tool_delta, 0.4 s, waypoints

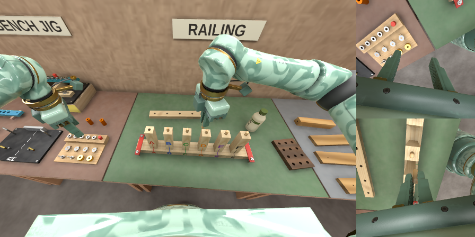R 91 335 253, 1 100 -1, 27 -1 -96, 10. L -359 362 244, -1 100 -1, 64 0 -76, 53. Base. Head -1 52. Camera 1417, 0 78 62, 100 0 0

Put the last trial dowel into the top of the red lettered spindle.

R360442505501500500490 L500500500500500500501 B500500500
